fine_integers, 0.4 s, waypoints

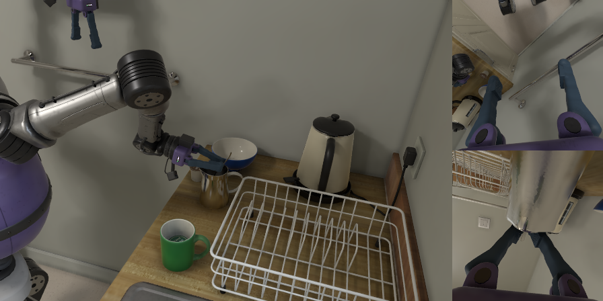R 474 -487 127, 49 -85 -22, 87 50 0, 5. L 376 -22 379, 0 0 -100, 0 100 0, 100. Camera -187 -1092 698, 65 57 -51, 68 -73 6
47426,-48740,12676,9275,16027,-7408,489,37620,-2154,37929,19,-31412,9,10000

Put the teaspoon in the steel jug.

47401,-48662,12415,9266,16046,-7403,1700,37611,-2145,37934,18,-31411,12,10000
